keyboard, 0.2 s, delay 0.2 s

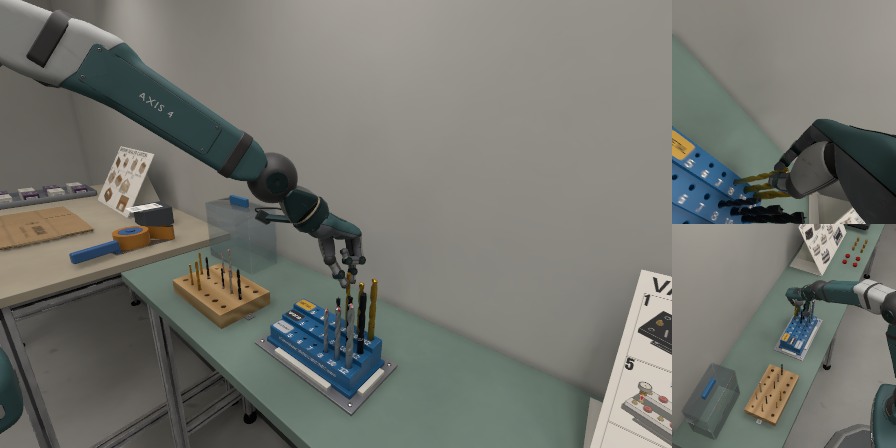R 30 291 534, 22 96 -16, 77 -7 64, 0, tips 15 36 124, 16 54 126, 7 44 65. Base. Camera 460, 1 33 94, 100 -2 0

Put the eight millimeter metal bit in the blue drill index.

> f1
